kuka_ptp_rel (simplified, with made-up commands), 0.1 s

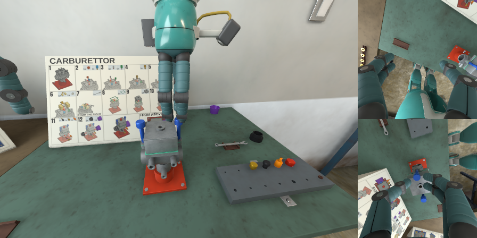R joints 87 39 -64 106 -93 97 96, 402 -41 192, 1 0 -100, -98 22 -1, 24, tips 0 -21 146, 12 20 146, -12 20 147. L joints 85 79 -67 124 -81 87 -5, 370 239 221, 0 -1 -100, 35 -94 1, 95, tips 0 56 146, 12 -55 147, -12 -56 147. Torso joints 482. Base. Head -9 29. Camera 198 -14 284, 87 -13 -48, -15 -99 0

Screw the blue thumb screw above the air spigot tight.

R: PTP_REL {A1 0.07, A2 0.13, A3 -0.11, A4 0.06, A5 0.08, A6 -0.20, A7 -11.02}
R: GRIP(26.1)
